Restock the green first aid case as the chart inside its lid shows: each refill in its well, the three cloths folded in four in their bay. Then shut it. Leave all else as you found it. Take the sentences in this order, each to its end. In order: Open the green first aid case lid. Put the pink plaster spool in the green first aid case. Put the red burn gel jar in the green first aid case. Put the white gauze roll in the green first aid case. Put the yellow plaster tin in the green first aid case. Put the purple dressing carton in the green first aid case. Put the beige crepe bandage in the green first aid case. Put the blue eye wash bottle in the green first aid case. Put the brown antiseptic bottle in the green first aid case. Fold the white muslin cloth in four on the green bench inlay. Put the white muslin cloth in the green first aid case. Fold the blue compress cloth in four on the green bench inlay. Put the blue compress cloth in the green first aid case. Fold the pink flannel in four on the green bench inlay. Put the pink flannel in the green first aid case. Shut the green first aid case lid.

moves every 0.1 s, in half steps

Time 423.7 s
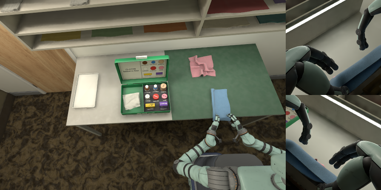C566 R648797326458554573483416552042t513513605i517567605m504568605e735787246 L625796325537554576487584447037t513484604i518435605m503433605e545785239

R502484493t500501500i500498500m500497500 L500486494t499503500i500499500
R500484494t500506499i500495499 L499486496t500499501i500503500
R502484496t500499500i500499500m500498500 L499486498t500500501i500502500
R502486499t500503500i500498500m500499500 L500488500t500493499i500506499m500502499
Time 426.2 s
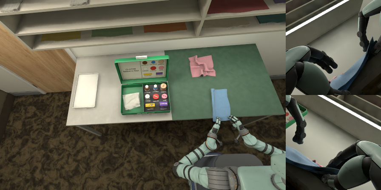C566 R649795324458554573483416552004t513530604i517546605m504546605e737786245 L626797320537554576487584447047t512490604i518431605m503431605e544786235

Rt500504500i500496500m500495500 L502510514t500505500i500496500m500496500
Rt500504500i500495500m500494500 L502506517t500502500i500498500m500498500
Rt500505500i500495499m500494499 L501502520t500503500i500497500m500497500
Rt500506499i500494498m500494499 L501500520
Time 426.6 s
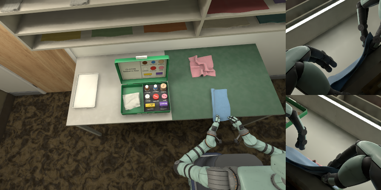C566 R649795324458554573483416552000t513530606i518544606m504542606e737786245 L626799324537554576487584447053t512494604i518428605m503428605e546786238

Rt500509497i500494498m500496498 L500500516
Rt502520492i499487495m500492496 L499496511t500499500i500501500m500501500
Rt503530485i498481490m501489493 L500494506
Rt504533483i496480489m501488492 L500492500t500496500i500502500m500503500
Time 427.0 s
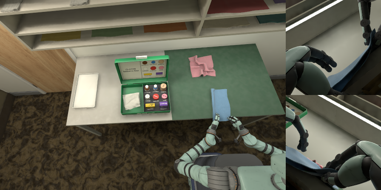C566 R649795324458554573483416552000t513532605i519541605m502541606e737786245 L626799327537554576487584447053t512493604i518428605m503428605e546786240

Rt503533483m502488493 L500490497t501495500i500502500m500501500
Ri497480489 L499488496t501488500i500507500m500504500
L499484496t500497500i500504500m500504500e492494507
L499484496t500495500i500504500m500503500
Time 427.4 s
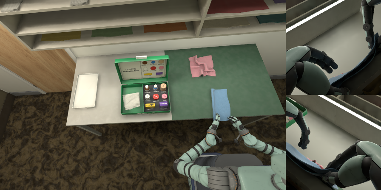C566 R649795324458554573483416552000t513532605i518541605m503541606e737786245 L626796326536554576487584447041t513486604i518433605m503432605e545786240

L499486496t501487498i500509499m500506500
L499486496t500497500i500505500m500504500
L499486496m500505500
L499488496t500499500i500503500m500502500
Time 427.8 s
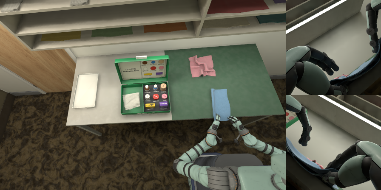C566 R649795324458554573483416552000t512532605i518541605m503541606e737786245 L626794326537554576487584447031t513481604i518438605m503437605e544785240

L499490498t501488497i500509498m500504499
L500492500t499500500i500502500m500503500
Lt500495499i500504499m500503499
Lt499507502i500496501m500501501
hold
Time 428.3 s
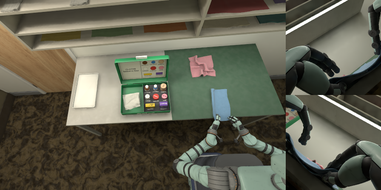C566 R649795324458554573483416552000t512532605i518541605m503541606e737786245 L626793326537554576487584447021t513476603i518444604m503440604e544785240

hold
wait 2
L499496498t500498500i500502500m500503500
Lt500494499i500503499m500502499
L499496498t500497500i500502500m500502500
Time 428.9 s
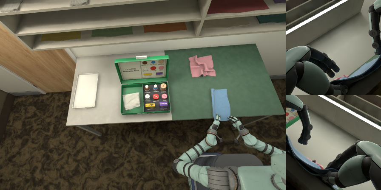C566 R649795324458554573483416552000t512532605i518541605m503541606e737786245 L626793326537554576487584447025t513479605i518442605m503442605e544785240

Lt500495500i500504500m500505500
L500496500
L500498500t500496500i500504500m500505500
L499500498t500496500i500504500m500505500
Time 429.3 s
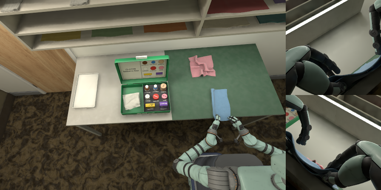C566 R649795324458554573483416552000t512532605i518541605m503541606e737786245 L626793326537554576487584447016t513475605i518446605m504447605e544785240

L499500498t500496500i500504500m500505500
L499502496t500496500i500504500m500505500
L499502496t500495500i500504500m500505500
Lt500495500i500505500m500505500
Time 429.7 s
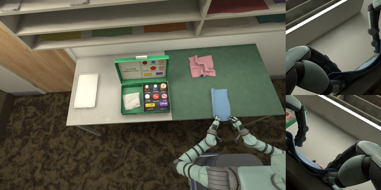C566 R649795324458554573483416552000t512532605i518541605m503541606e737786245 L625794326537554576487584447006t513470605i518450605m504453606e544785240

L500498497t500495500i500505500m500505500
Lt500495500i500505500m500506500
Lt500494500i500505500m500506500
Lt500493499i500506499m500507499
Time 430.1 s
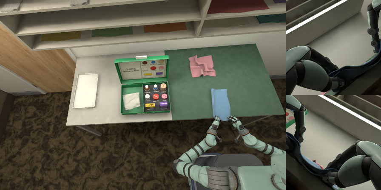C566 R649795324458554573483416552000t512532605i518541605m503541606e737786245 L625794325537554576487584447000t513468606i518454606m503457607e544785239

Lt500497499i500508498
Lt501486496i499508497m501507496
Lt502474490i498515494m501510494
Lt504464483i497520490m502513492
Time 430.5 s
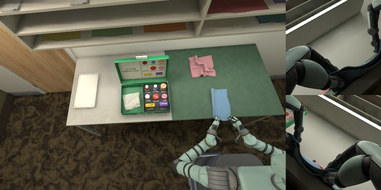C566 R649795324458554573483416552000t512532605i518541605m503541606e737786245 L625794325537554576487584447000t512468606i516456606m502457607e544785239

Lt504464482i498522489m502514491
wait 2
L500498500
Lm502515492
hold
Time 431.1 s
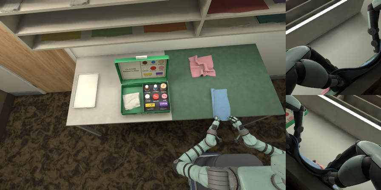C566 R649795324458554573483416552000t512532605i518541605m503541606e737786245 L625794325537554576487584447000t514467606i518456606m503457607e544785239

hold
hold
hold
hold
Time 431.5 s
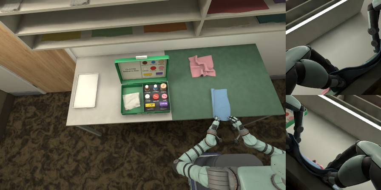C566 R649795324458554573483416552000t512532605i518541605m503541606e737786245 L625794326537554576487584447000t514468606i518457606m504459607e544785240

hold
hold
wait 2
R500494500 L499496498
R498490501497500500500e503496510 L499492498498500501500
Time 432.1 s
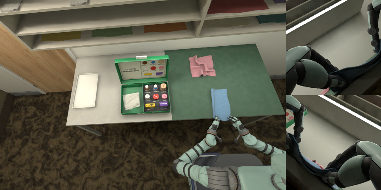C566 R649794324458554573483416552000t512532605i518541605m503541606e737786245 L625794326537554576487584447000t514468606i518458606m504459607e544785239

R500484506496500498500e504494517 L500484500496500501500
R501478507496500498500e504494517 L500480503496500501500
R499472508494500500500e504492520 L500474506496500501500
R499468511493500498500 L500470506493500501500
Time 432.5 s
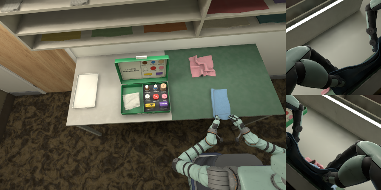C566 R649790326458557571482418555000t512532605i518541605m503541606e738785249 L625790326536557574486582444000t514468606i518457606m504459607e543784242

R502466514492500497500 L501466507491500502500
R502462517492500497500 L501462510491500502500
R501454520492500497500 L500456516490502503500
R501448523490498495500 L503450521490502503500
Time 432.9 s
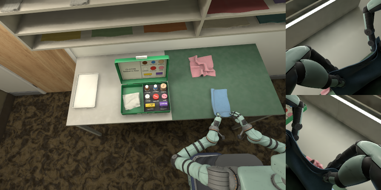C566 R649782330460562567480423560000t512532605i518541605m503541606e739781257 L625782329535563569485577438000t514468606i518457606m504459607e541780249

R501444526489498494500e509464563 L502444527488502505500e489466564
R501442526488498495500e508458567 L501440528488502505500e489458570
R501440526488498495500 L502440527488502505500
R499440527488498495500 L502440527488502505500
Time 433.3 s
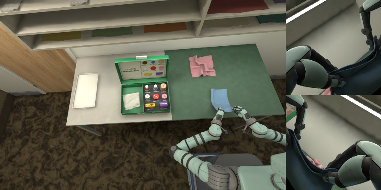C566 R649770336461570560476429566000t512533605i518541605m503541606e741773270 L625771336534570563481571432000t514468606i518457606m504459606e539773263

R501442528488498495500 L502440530488502505500
R502442530489498496500e501446557 L500440531488502505500
R502442533490498495500 L502440533488502505500
R502440533489498494500 L503440531490502503500e501442557
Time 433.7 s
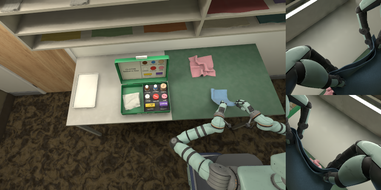C566 R650758344463576554473436572000t512533605i518541605m503541606e741761282 L626758343532576556477564426000t514468606i518457606m504459606e540763276

R502440527489498494500 L502442527490502503500
R500442521490498495500 L500442521490502503500
R499444514492498497500 L500444516490502503500
R501444510492500497500 L501446510491500505500
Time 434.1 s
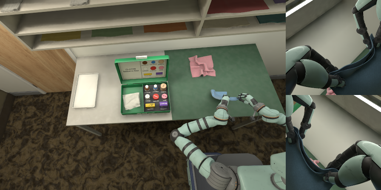C566 R650746349466581547469443576000t512533605i518542605m503541606e740750291 L626746348531581549475557422000t514468606i518457606m504460606e540751286

R499448508493502495500 L501448507493500504500
R498450507493500495500 L500450506493500504500
R500450506492500497500 L500450506493498504500
R500450503493502495500 L501448504493498504500
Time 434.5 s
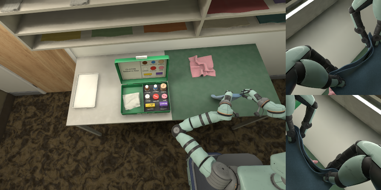C566 R650736351469585542468449579000t513533605i518542605m503541606e737740297 L626736350528585545474551418000t514468606i518457606m504460606e542741292

R500448500495502497500 L501448502494500502500
R500446500496500498500e495452515 L499446498496500501500
R499442496496500498500e493450514 L499444496496500501500
R499442493496500498500 L499442493496500501500
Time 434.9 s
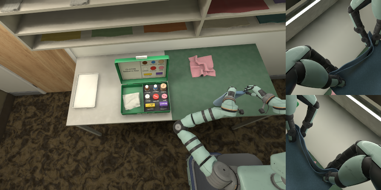C566 R650724351471587539467453582000t513533605i518542605m503541606e736730301 L626724350526587541473547416000t514468606i518457606m504460606e544732295

R498440489496500498500 L498438489497500503500
R497438487496500498500 L498438486497500503500
R497436484 L497436484496500501500
R497436481499500498500 L496436483
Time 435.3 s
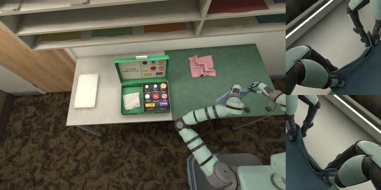C566 R649711349472589537467455583000t512533605i518542605m503541606e734719303 L625711348525589538472544415000t514468606i518457606m504460606e545720297

R496446483499500498500 L497446481
R498462486 L497462484
R499478490 L498478491
L500490497498500501500
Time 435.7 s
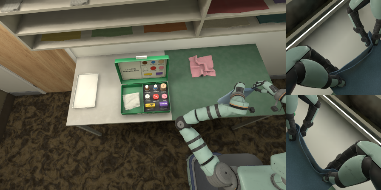C566 R648703346472589536466456583000t512533605i518542605m503541606e732712303 L624703345525589538472544415000t514468606i518457606m504460606e545714297

L502498499
L502498499500500500500
hold
hold
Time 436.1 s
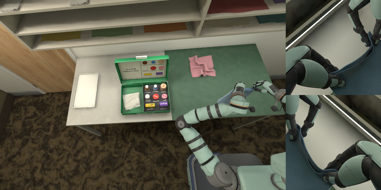C566 R648703346472589536466456583000t512533605i518542605m503541606e732712303 L624703346525589537472544414000t514468606i518457606m504460606e545713297

hold
hold
L500498497
hold
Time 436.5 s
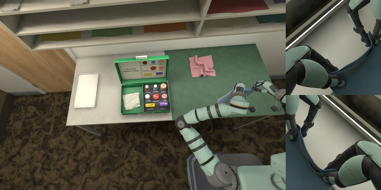C566 R648703346472589536466456583000t512533605i518542605m503541606e732712303 L624703345525589537472544414000t514468606i518457606m504460606e545713297

hold
hold
hold
hold
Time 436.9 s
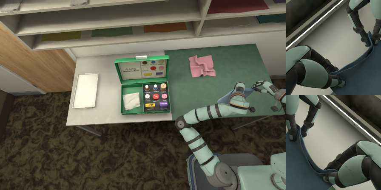C566 R648703346472589536466456583000t512533605i518542605m503541606e732712303 L624703345525589537472544414000t514468606i518457606m504460606e545713297

hold
hold
hold
hold
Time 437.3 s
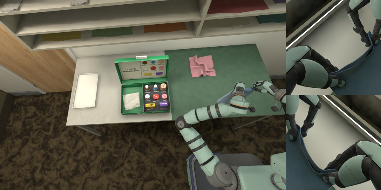C566 R648703346472589536466456583000t512533605i518542605m503541606e732712303 L624703345525589537472544414000t514468606i518457606m504460606e545714297

hold
hold
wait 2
B500504500
B501509500
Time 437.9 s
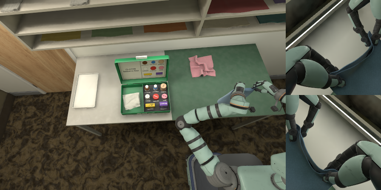C566 R648703346472589536466456583000t512533605i518542605m503541606e732712303 L624703345524589537472544414000t514468606i518457606m504460606e544714297

R495496497499500498500 B502515500
B502522500
R492498499 B503528500
B504533500
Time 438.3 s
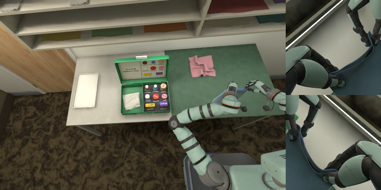C566 R637703347472589535466456583000t512533605i518542605m503541606e722712304 L613703346525589538472544414000t514468606i518457606m504460606e535714298

B504539500
B505544501
B505548501
B506553500
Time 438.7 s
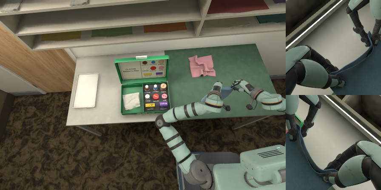C566 R617703349472589535466456583000t512533605i518542605m503541606e703712306 L593703348525589537472544414000t514468606i518457606m504460606e516714300

B506557500
B506560500
B507563500
B508566501
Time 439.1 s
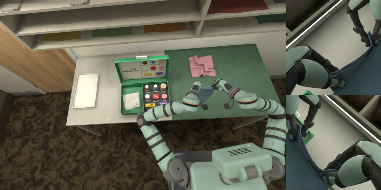C566 R589703351472589535466456583000t512533605i518542605m503541606e676712308 L565703350525589538472544414000t514468606i518457606m504460606e489713302

B508568501
B507569500
B507571500
B508571501
